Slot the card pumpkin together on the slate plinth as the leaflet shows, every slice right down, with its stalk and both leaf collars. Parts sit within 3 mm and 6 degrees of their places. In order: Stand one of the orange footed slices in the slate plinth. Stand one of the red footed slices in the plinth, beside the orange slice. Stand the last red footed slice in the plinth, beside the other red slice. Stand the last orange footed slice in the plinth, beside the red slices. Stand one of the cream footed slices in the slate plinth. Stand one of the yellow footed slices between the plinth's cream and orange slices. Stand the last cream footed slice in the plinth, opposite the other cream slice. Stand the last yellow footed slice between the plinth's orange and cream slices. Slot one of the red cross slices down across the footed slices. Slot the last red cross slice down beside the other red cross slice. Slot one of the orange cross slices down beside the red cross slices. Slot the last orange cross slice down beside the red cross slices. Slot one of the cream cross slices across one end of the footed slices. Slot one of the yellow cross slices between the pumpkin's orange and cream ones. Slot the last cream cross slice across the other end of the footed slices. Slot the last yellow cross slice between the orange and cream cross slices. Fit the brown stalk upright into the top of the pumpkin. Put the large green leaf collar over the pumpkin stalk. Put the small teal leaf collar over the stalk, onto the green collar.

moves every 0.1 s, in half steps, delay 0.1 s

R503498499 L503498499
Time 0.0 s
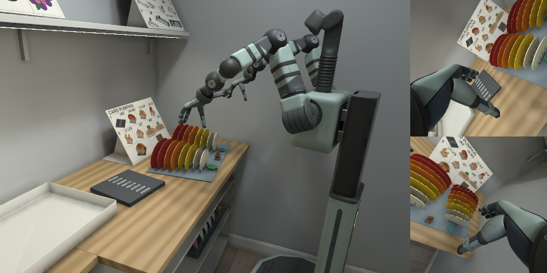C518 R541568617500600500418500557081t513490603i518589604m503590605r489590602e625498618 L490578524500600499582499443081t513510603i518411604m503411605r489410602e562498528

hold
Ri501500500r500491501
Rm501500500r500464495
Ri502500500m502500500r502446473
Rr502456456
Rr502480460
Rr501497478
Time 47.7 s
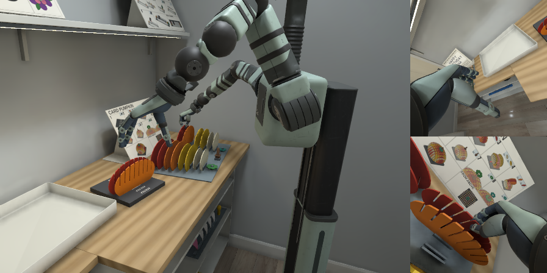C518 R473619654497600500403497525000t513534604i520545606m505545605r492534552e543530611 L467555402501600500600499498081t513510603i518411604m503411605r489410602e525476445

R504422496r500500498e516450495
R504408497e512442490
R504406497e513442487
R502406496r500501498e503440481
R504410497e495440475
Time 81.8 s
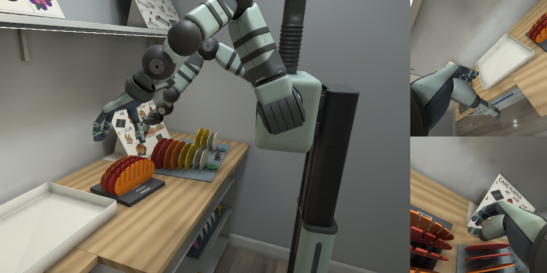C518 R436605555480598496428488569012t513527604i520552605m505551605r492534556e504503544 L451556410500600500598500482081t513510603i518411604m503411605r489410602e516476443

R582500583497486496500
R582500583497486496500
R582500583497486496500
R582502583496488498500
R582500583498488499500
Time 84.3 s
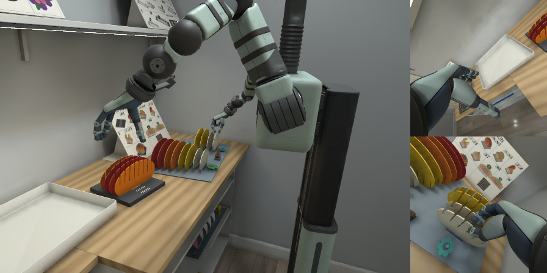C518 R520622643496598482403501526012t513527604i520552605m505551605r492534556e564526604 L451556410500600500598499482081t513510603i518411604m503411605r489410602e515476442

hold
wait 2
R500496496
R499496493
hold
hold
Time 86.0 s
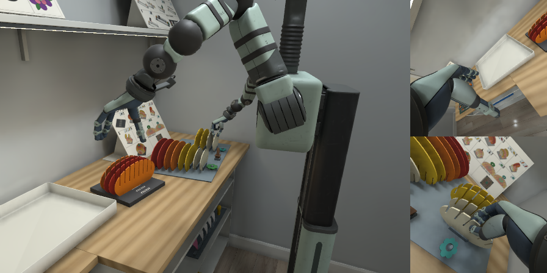C518 R520628642496598482403501525002t513533603i520548605m505547604r492534554e564530604 L451555410500600500598500482081t513510603i518411604m503411605r489410602e515476442

Rt500495502m500502501r500500501
Rt500496500i500495500
Rt500505499i500497499m500498499
Rt501513497i499495498m500494498r500500498
Rt501518494i498494497m499491497
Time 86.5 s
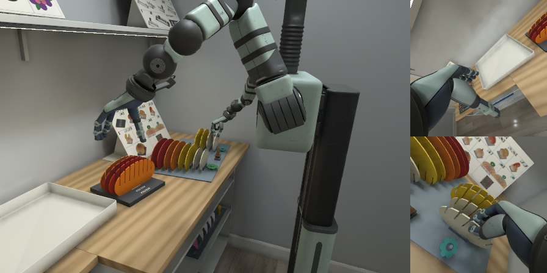C518 R520628642496598482403501525002t513531605i520544605m505547605r492534555e564530604 L451555410500600500598499482081t513510603i518411604m503411605r489410602e515476443

Ri498492496m499493497r500500497
Rt501515494i498491496m499493497
R502494496r500500498
R502478496r500500498
R502460496t502515494r500500498
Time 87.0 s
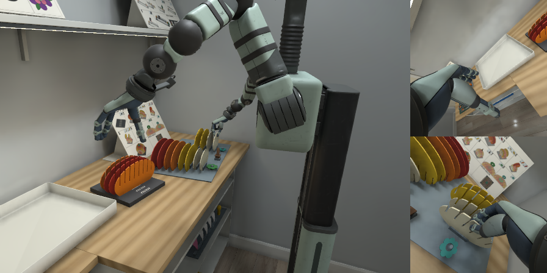C518 R520626642496598482403501525000t512533604i520544605m504544605r492534551e564528604 L451555410500600499598499482081t513510603i518411604m503411605r489410602e515476443

R502438496
R502422496r500500498
R501410498e494436481
R504408497
R504408497r500501499e487442476
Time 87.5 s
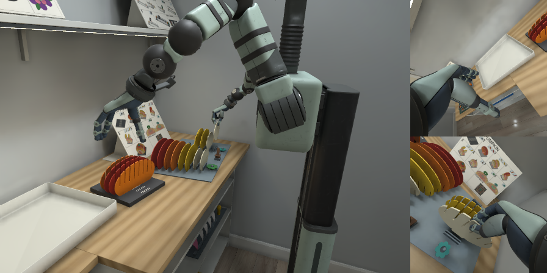C518 R520606642496598482403501526000t512534604i520544605m504544605r492534549e562513600 L451555410500600500598499482081t513510603i518411604m503411605r489410602e515476442

R504412497e484448474
R501426498e484462479
R502444496e486474484
R502470496m500493496r500501499
R501488498
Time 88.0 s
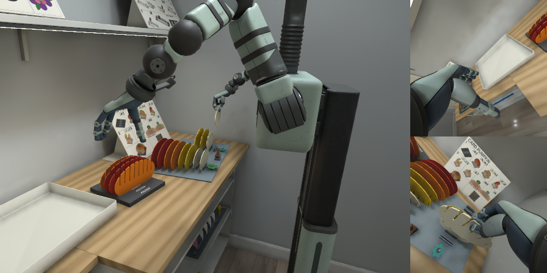C518 R520590642496598482403501526000t512534604i520544605m504544605r492535548e558504595 L451555410500600500598499482081t513510603i518411604m503411605r489410602e515476443

hold
hold
R489498472502502501500
R474498445502506501500
R459498421504508502500
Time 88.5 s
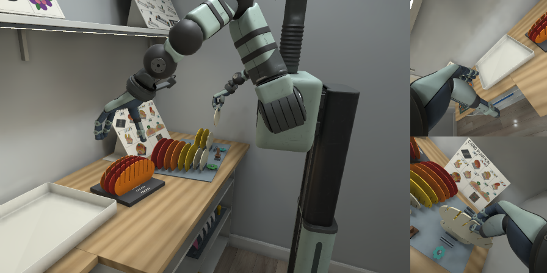C518 R517590637495598483404500527000t512533604i520544605m504544604r492536547e554499592 L451555411500600499598500482081t513510603i518411604m503411605r489410602e515476442

R451498406504510502500
R449496401504510502500
R447498400502510501500
R449498401502508501500
R449498401502508501500
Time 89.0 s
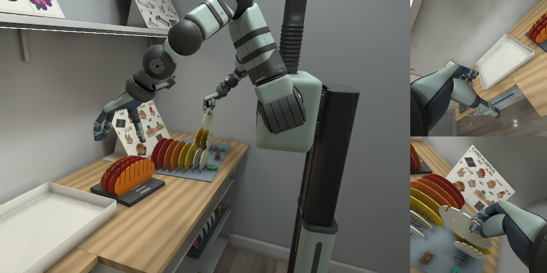C518 R504590614493599486406498535000t512533604i520544605m504544604r492536547e544490580 L451556410500600499598499482081t513510603i518411604m503411605r489410602e515476443

R449498401502506501500
R447498400502506501500
R447498400502506501500
R447498400502506501500
R447498400502506501500
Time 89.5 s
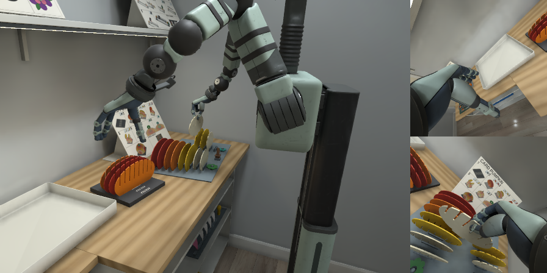C518 R490590589491599489409497541000t512533604i520544605m504544604r492536547e532483562 L451556410500600499598499482081t513510603i518411604m503411605r489410602e515476443

R449500401502506501500
R449500401
R449498401500504500500
R449498401500506500500e484508387
R449500401502506501500e502502416
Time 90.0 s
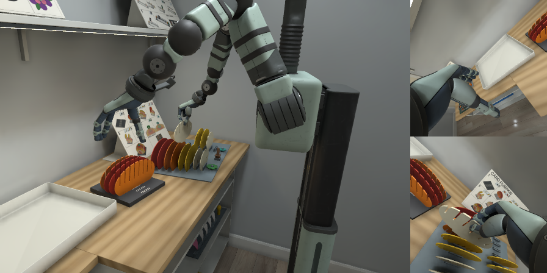C518 R476590563491599490411496545000t512533604i520544605m504544604r492536547e521482534 L451556410500600500598499482081t513510603i518411604m503411605r489410602e515476443

R448498403e509500442
R447498404502504501500e507502459
R447498404e500506473
R447498404502504501500e491508487
R448500403e482514496
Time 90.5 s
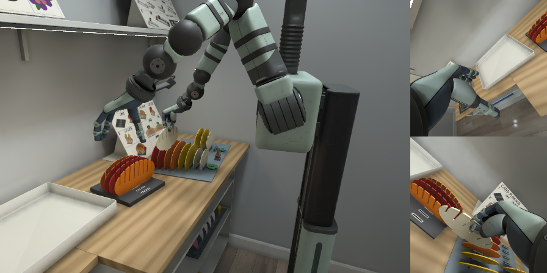C518 R460590534490599493412495548000t512533604i520544605m504544604r492536547e522483518 L451555410500600500598500482081t513510603i518411604m503411605r489410602e515475443

R448500403499504502500e476522499
R448498403e469530500
R450502408502502501500e460538500
R460528429502502501500e448554501
R472556453e441570506
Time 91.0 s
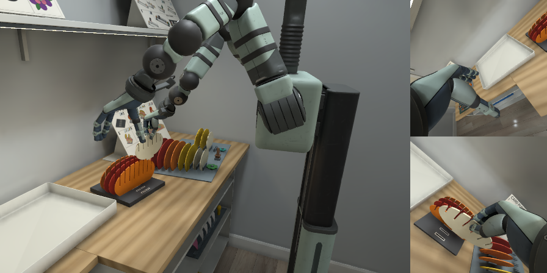C518 R446592510489599493414494550000t512533604i520544605m504544604r492536547e513492517 L451556410500600500598500482081t513510603i518411604m503411605r489410602e515475443

R486576479e439578523
R496584500e441584538
R500590509499500502500e448586532
R502586510e462578514
R502570505e471568508
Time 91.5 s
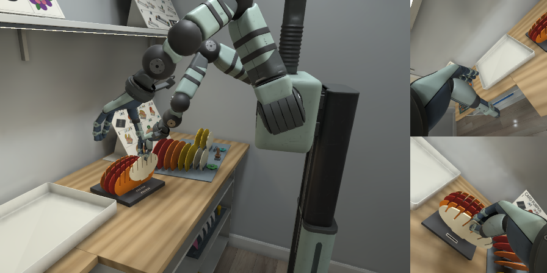C518 R444614508489599493414494551000t512533604i520544605m504544604r492536547e499512524 L451556410500600500598500482081t513510603i518411604m503411605r489410602e516476443

R504550502e480552513
R503526504e488534512
R503508504
hold
hold
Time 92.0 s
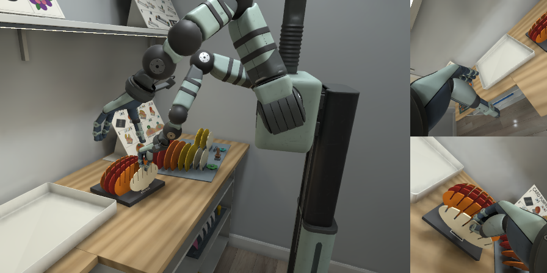C518 R444622509489599493414494551000t512533604i520544605m504544604r492536547e497519526 L451556410500600500598500482081t513510603i518411604m503411605r489410602e516475443

hold
hold
hold
R504500502
R504500504
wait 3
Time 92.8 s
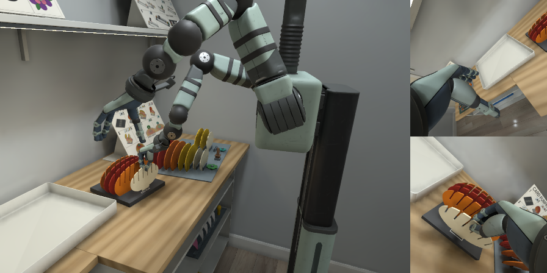C518 R444622509489599493414494551000t512533604i520544605m504544604r492536547e497519526 L451556410500600500598499482081t513510603i518411604m503411605r489410602e516476443

R501504503
R502508505
R502508505
hold
hold
Rt501515494m500493496r500501499
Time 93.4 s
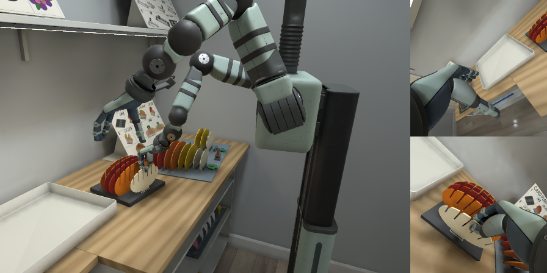C518 R444623509489599493414494551000t512533604i520544605m504544604r492536547e496520526 L451556410500600500598499482081t513510603i518411604m503411605r489410602e516476443

R504500502
R502502501
R502504501
R502504501
R504502502
hold
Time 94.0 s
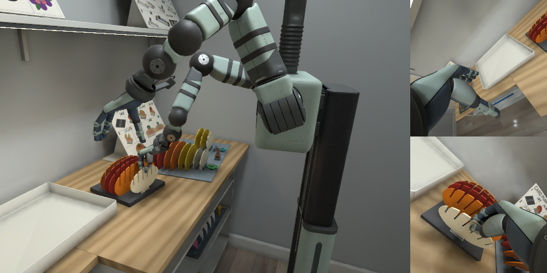C518 R444624510489599493414493551000t512533604i520544605m505544604r492536546e496521526 L451556410500600500598500482081t513510603i518411604m503411605r489410602e516475443

hold
hold
R503498499
R504496500
hold
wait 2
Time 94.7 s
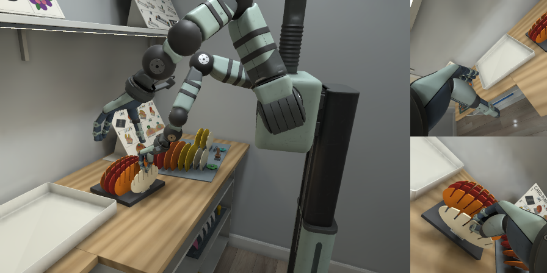C518 R444624509489599493414494551000t512533604i520544605m505544604r492536546e496521526 L451556410500600500598499482081t513510603i518411604m503411605r489410602e515476443

hold
R502502501
R502504501
hold
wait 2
R506504505496500503500
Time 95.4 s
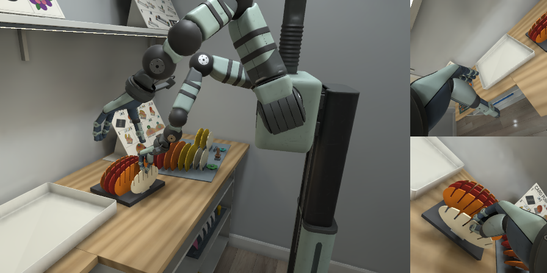C518 R444624509489599493414494551000t512533604i520544605m505544604r492536546e496521526 L451556410500600500598499482081t513510603i518411604m503411605r489410602e516476443

R507510508494500504500
R507510508492500503500
R504506504494500504500
hold
R504500502
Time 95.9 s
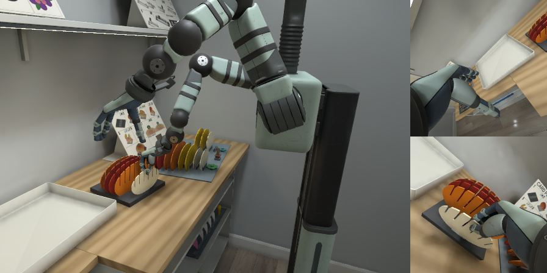C518 R445626510486598489414494551000t512533604i520544605m505544604r492536546e496522528 L451556410500600500598500482081t513510603i518411604m503411605r489410602e516475443

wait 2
Rt501511496i498493498m500495498
R502498501t500504499i499498499m500498499
Rt500499500i500501500m500501500
hold
Rt500499500i500501500m500501500
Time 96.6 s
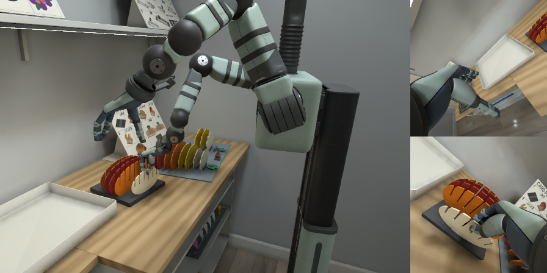C518 R445626510486598489414494551000t512532605i519545605m505545605r492536546e496522529 L451556410500600500598500482081t513510603i518411604m503411605r489410602e516476443

Ri500501500m500501500
Rt500497500i500503500m500503500
Rt500495500i500505500m500505500r500499503
Rt500496500r500498505
Rr500498506
R504496502i500502500r500499505
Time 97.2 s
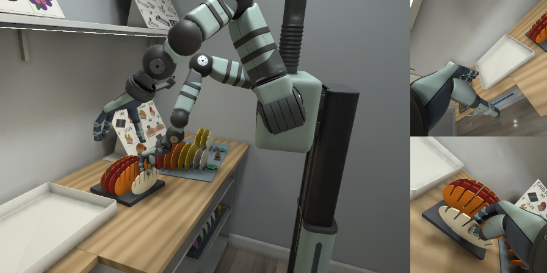C518 R445626510486598489414494551011t512527605i519550605m505551605r492535551e496522529 L451556410500600500598500482081t513510603i518411604m503411605r489410602e516476443

R504480502r500499504
R502460501
R502442501r500500502
R503434504
R506434514
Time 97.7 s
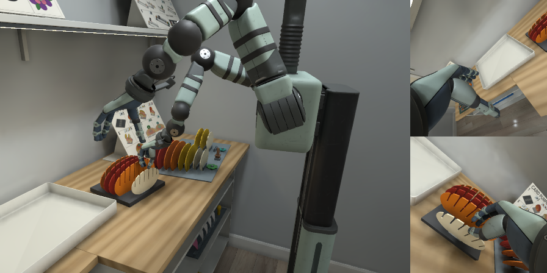C518 R445617510486598489414494551012t512527605i519552605m505551605r492534555e497516529 L451556410500600500598499482081t513510603i518411604m503411605r489410602e516475443

R511440532500498500500
R520460563498496499500
R528484592498496499500
R532496605499494497500
R533498608499494497500
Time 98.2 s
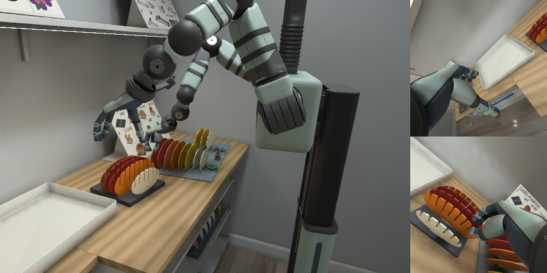C518 R449607525487598488413494549012t512527605i519552605m505551605r492534555e503504542 L451556410500600500598500482081t513510603i518411604m503411605r489410602e516476443

R535498605498494499500
R536500603500494500500
R536500603500494500500e558504600
R538498604500494500500
R540498605498494499500
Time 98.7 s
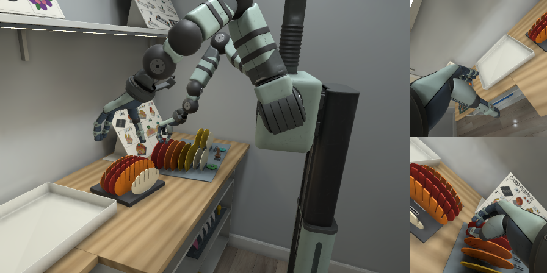C518 R458607553489598486410496544012t512527605i519552605m505551605r492534555e515502567 L451556410500600500598499482081t513510603i518411604m503411605r489410602e516476443

R541498603498494499500
R541498601500494500500
R541498601501494498500
R542498599501494498500
R545498598501494498500
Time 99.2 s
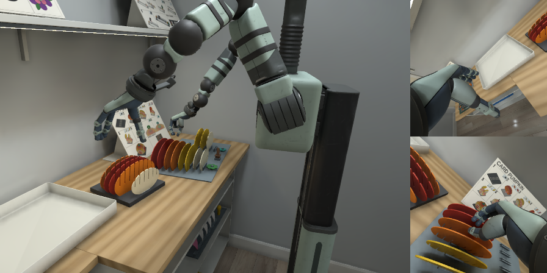C518 R468607580491598485408497539012t512527605i519552605m505551605r492534555e536504587 L451555410500600500598500482081t513510603i518411604m503411605r489410602e516476443

R548498597498494499500
R549498598498494499500
R552498597501494498500
R553498596501494498500
R552498593500494500500e539520517
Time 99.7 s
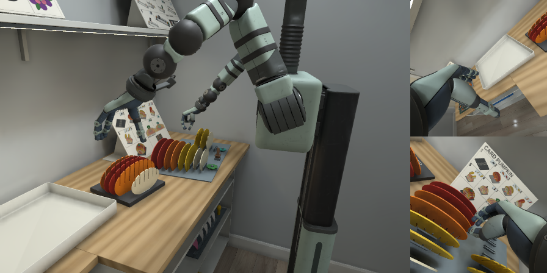C518 R481607606493598484406499533012t512527605i519552605m505551605r492534555e552507596 L451555410500600500598500482081t513510603i518411604m503411605r489410602e515476443

R555498592500494500500e535522515
R555498592501496498500e515518510
R557498593499496497500e506520510
R556500590499494497500
R555504588501494498500
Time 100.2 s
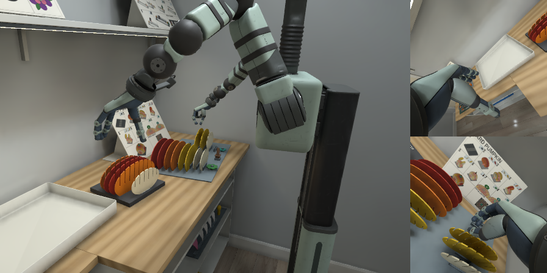C518 R496607634495598482404500528012t512527605i519552605m505551605r492534555e560514600 L451555410500600500598500482081t513510603i518411604m503411605r489410602e515476443

R547522572500496500500
R536542554500496500500
R522548529
R509542509
R501524498
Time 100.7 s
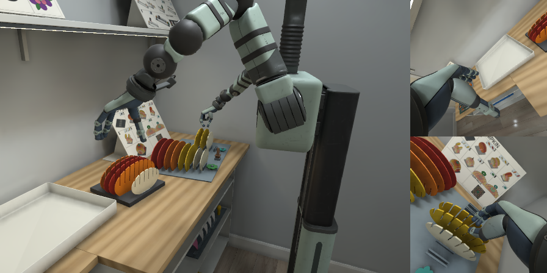C518 R504616647496598482403501525012t512527605i519552605m505551605r492534555e563526604 L451555410500600499598500482081t513510603i518411604m503411605r489410602e515476443

hold
hold
hold
hold
hold
R503496495
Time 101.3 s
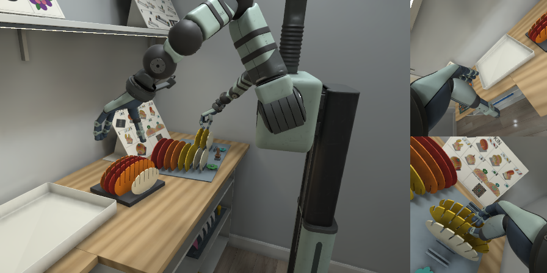C518 R504618647496598482403501525012t512527605i519552605m505551605r492534555e562529604 L451555410500600500598500482081t513510603i518411604m503411605r489410602e515476443

R502496492
hold
hold
hold
R503508499
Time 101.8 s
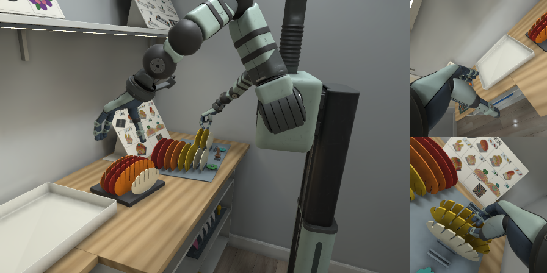C518 R504618646496598482403501525012t512527605i519552605m505551605r492534555e562528604 L451555410500600500598500482081t513510603i518411604m503411605r489410602e515476442

R504520497t500502500i500498500m501499501
R504524497t501504499i500499500m501500500
R502522496500502500500t501508498i500496499m500497499r500500498
R502512496t500501500i500499500m500499500r500499500
hold
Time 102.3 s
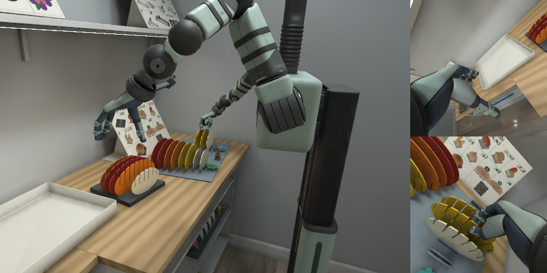C518 R504624646496598482403501526005t513532604i520549605m505550605r492534555e562533605 L451555410500600499598499482081t513510603i518411604m503411605r489410602e515476443

Rr500500501
Rt500500501i500499500m500499500
Rt500504500i500495500m500495500
Rt500505500m500495500
Rt500506500i500495500m500495500
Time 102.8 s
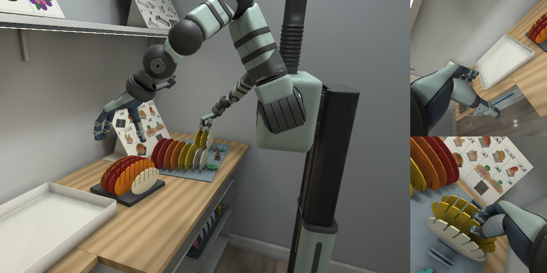C518 R504624646496598482403501526003t513532605i520547606m505547605r492534555e562533605 L451555410500600500598500482081t513510603i518411604m503411605r489410602e515476442

Rt500503499i500498499m500499499
Rt501509496i499497498m499497497r500500499
Rt502514494i499494497m499494496r500500497
Rt502515493i498493497m499493496
Rt502514494m500493497
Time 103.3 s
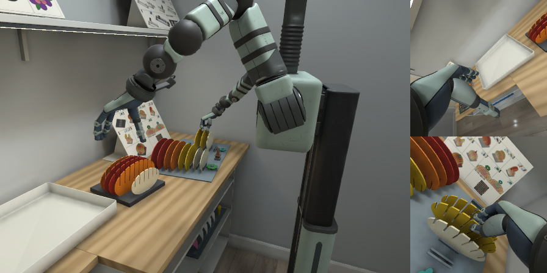C518 R504624646496598482403501526000t513534604i520546605m505546605r492534554e562533605 L451555410500600500598500482081t513510603i518411604m503411605r489410602e515476443

R504494497r500500498
R502478496r500500498
R502460496r500500498
R502436496
R503420495r500500498
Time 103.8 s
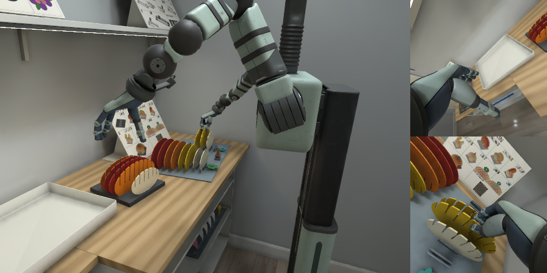C518 R504619646496598482403501526000t513535604i519546605m506545605r492534551e563527604 L451555410500600499598499482081t513510603i518411604m503411605r489410602e515476442

R502408496
R504408497
R504408497t501513495r500501498e488440479
R504410497e476444477
R502426496e482456478
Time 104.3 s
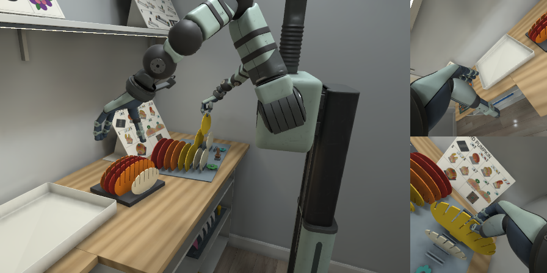C518 R504598646496598482404500526000t513535604i519546605m506545605r492534549e563513600 L451555410500600500598500482081t513510603i518411604m503411605r489410602e515476442

R502444496e491472487
R502470496r500501499
R503488499
hold
R501498498
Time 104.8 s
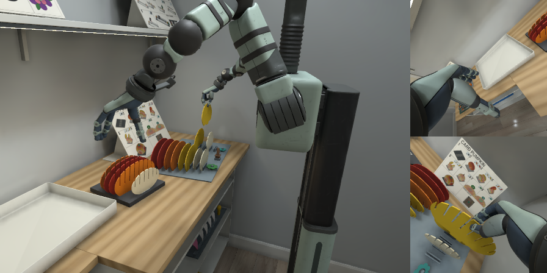C518 R504586646496598482403501526000t513534604i519545605m506545605r492536547e560505596 L451555410500600500598500482081t513510603i518411604m503411605r489410602e515476443

hold
hold
R480496477502502501500
R457496456503506504500
R435498438504508506500
